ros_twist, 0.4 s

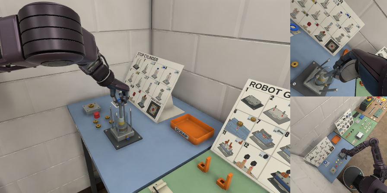R 503 -127 1012, 0 0 -100, 100 3 0, 4, tips 13 29 104, 20 46 106, 5 44 105, -8 34 53, -17 33 48. Base. Camera 279 -690 1328, 47 77 -44, 85 -52 -1

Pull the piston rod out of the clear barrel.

twist: {linear: {x: -0.001, y: 0.001, z: 0.041}, angular: {x: 0.00, y: 0.00, z: 0.00}}
gripper: {position: 0.000}
thumb: {thumb_x: 0.000, thumb_y: 0.000, thumb_z: 0.000}
index: {index_x: 0.000, index_y: 0.000, index_z: 0.000}
middle: {middle_x: 0.000, middle_y: 0.000, middle_z: 0.000}
ring: {ring_x: 0.000, ring_y: 0.000, ring_z: -0.007}
little: {little_x: -0.001, little_y: 0.000, little_z: -0.005}
cmd_vel: {linear: {x: 0.000, y: 0.000}, angular: {z: 0.000}}
